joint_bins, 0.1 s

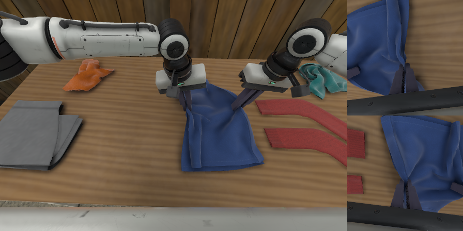R joints 70 55 -68 106 83 -86 48, 474 -224 858, 11 19 -98, -2 98 19, 7. L joints 93 13 -98 90 89 -70 78, 472 -48 857, 11 -20 -97, 0 98 -20, 5. Torso joints 308. Base. Head 0 55. Camera 143 0 1266, 58 0 -81, 0 -100 0

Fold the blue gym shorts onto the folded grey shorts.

129 130 129 131 128 128 130 12 129 128 129 128 129 126 128 14 128 128 128 128 128 128
